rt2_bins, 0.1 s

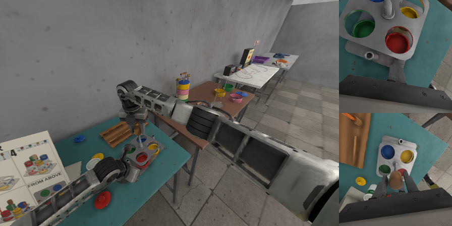R 530 41 172, -1 -1 -100, -34 -94 1, 42. L 422 71 19, 38 -29 -88, -61 -79 0, 0. Base. Camera 124 -20 560, 78 -18 -60, -23 -97 0

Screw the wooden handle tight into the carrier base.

0 127 128 128 130 128 167 158 128 128 128 128 128 128 255 128 128 128
